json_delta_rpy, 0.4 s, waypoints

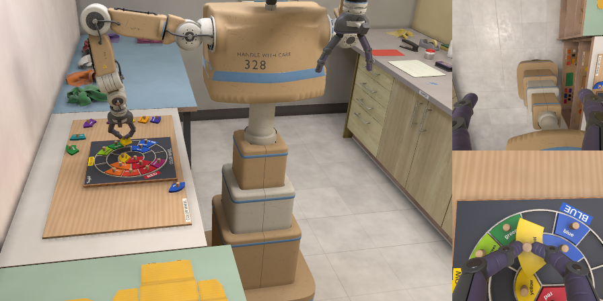R -91 -527 87, -42 3 -91, 7 100 0, 8, tips 0 -13 146, 0 11 146. L 394 109 508, 0 0 -100, 0 -100 0, 126, tips 0 75 146, 0 -74 147. Base. Camera 1491 -442 897, -85 18 -49, 19 98 3

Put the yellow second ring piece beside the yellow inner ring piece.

{"right": {"position": {"x": 61.4, "y": -44.7, "z": -8.8}, "rotation": {"roll": 0.2, "pitch": 0.1, "yaw": -5.8}, "grip": 0.00, "thumb": {"thumb_x": 0.0, "thumb_y": 6.1, "thumb_z": -2.1}, "index": {"index_x": 0.0, "index_y": -9.2, "index_z": -4.0}}, "left": {"position": {"x": 0.2, "y": 0.0, "z": -0.1}}, "base": {"forward": -0.2, "left": -0.1, "turn_left": 0.0}}
